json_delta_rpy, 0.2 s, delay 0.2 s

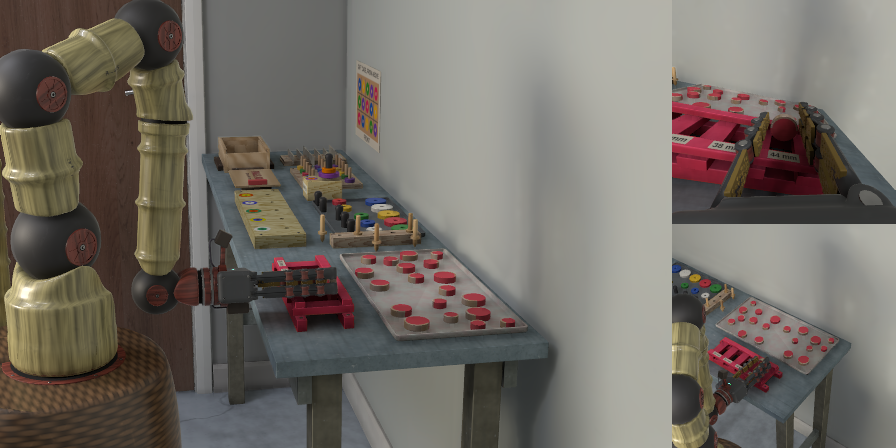R 469 -10 65, 95 -30 0, -29 -93 24, 44. Base. Camera -275 -1408 600, 47 84 -27, 88 -48 1

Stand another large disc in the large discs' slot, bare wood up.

{"arm": {"position": {"x": -0.9, "y": 0.9, "z": 0.0}, "grip": 0.42}}
